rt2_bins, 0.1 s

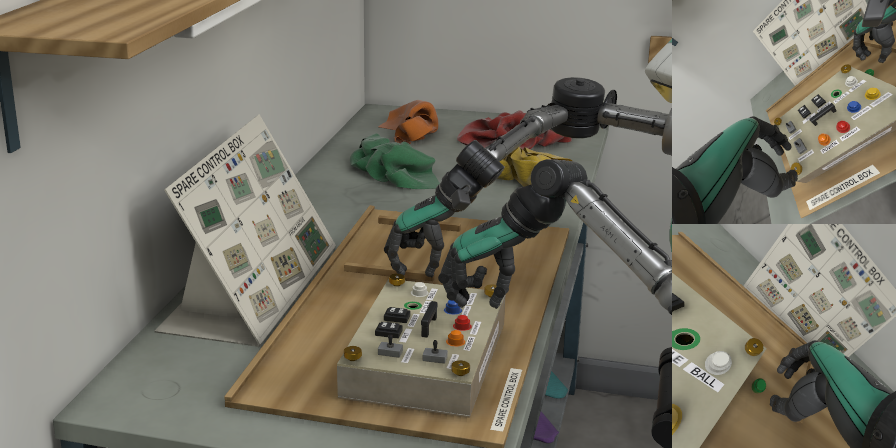R 587 58 75, 0 -1 -100, 100 8 0, 33, tips 15 23 125, 23 71 125, 6 71 126, -10 40 66, -21 39 60. L 419 359 185, 0 0 -100, -100 1 0, 30, tips 15 -24 124, 24 -69 126, 6 -69 125, -10 -40 66, -21 -39 59. Base. Camera 162 1782 898, 29 -88 -38, -95 -31 -2

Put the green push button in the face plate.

0 128 132 125 130 128 124 166 128 128 128 128 128 128 128 128 128 128 128 128 128 128 128 128 128 128 128 128 128 176 128 128 128 128 128 128 128 128 128 128 128 128 128 128 128 128 128 128
